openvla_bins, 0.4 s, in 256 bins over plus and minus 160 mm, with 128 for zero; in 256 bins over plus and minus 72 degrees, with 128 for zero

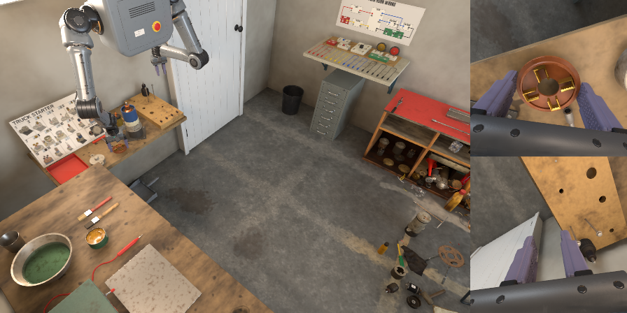R -496 -563 1924, -1 70 72, -87 35 -35, 35. L -713 -56 1763, -2 70 71, -92 26 -28, 84. Base. Camera 1266, 1 -70 -72

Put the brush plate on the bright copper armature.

128 128 128 128 128 128 94 135 72 97 129 114 113 202 128 128 128
